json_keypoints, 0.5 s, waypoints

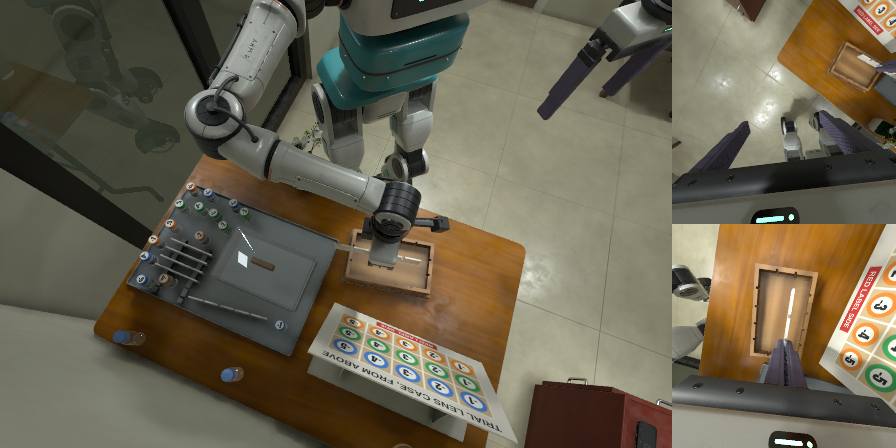R 480 -243 108, -1 0 -100, 83 -56 -1, 3. L 420 133 380, 0 0 -100, 0 -100 0, 128. Base. Camera 652 -419 852, -34 15 -93, 38 93 1
{"right": {"points": [481.2, -243.5, 228.2, 470.7, -237.1, 108.3, 489.5, -249.7, 108.1]}, "left": {"points": [419.6, 133.2, 499.9, 419.8, 59.3, 379.9, 419.6, 207.3, 379.9]}, "base": [0.0, 0.0, 0.000]}

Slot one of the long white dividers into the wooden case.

{"right": {"points": [505.6, -212.7, 199.9, 497.4, -207.5, 79.9, 514.2, -218.4, 80.0]}, "left": {"points": [419.7, 133.3, 499.8, 419.8, 59.2, 379.8, 419.6, 207.2, 379.8]}, "base": [-0.1, 0.0, 0.000]}
